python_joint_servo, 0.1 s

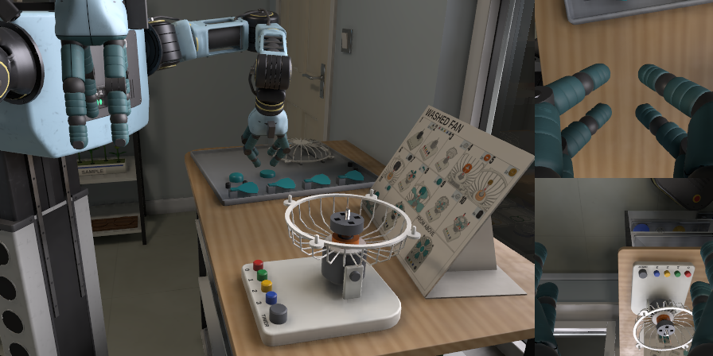R joints -15 111 45 121 -57 103 101, 343 -291 370, 0 0 -100, -57 82 1, 112, tips 19 -66 131, 19 66 131, -19 66 131, -19 -66 131. L joints 103 58 -111 129 -87 101 100, 321 263 164, -20 35 -91, 87 50 0, 20, tips 18 18 131, 19 -18 131, -19 -18 131, -19 18 131. Torso joints 734. Base. Camera 673 -687 483, -32 88 -34, 94 34 1
right.servo_j([-0.257, 1.934, 0.792, 2.112, -0.987, 1.792, 1.763])
right.gripper.move(0.112)
right.move_thumb(0.019, -0.066, 0.131)
right.move_index(0.019, 0.066, 0.131)
right.move_middle(-0.019, 0.066, 0.131)
right.move_ring(-0.019, -0.066, 0.131)
left.servo_j([1.805, 1.021, -1.942, 2.260, -1.515, 1.770, 1.742])
left.gripper.move(0.020)
left.move_thumb(0.018, 0.018, 0.131)
left.move_index(0.019, -0.018, 0.131)
left.move_middle(-0.019, -0.018, 0.131)
left.move_ring(-0.019, 0.018, 0.131)
torso.move(0.734)
base.move(0.000, 0.000, 0.000)

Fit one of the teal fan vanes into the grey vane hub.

right.servo_j([-0.257, 1.935, 0.793, 2.113, -0.987, 1.792, 1.764])
left.servo_j([1.745, 1.208, -2.015, 2.224, -1.428, 1.750, 2.107])
left.move_middle(-0.019, -0.019, 0.131)
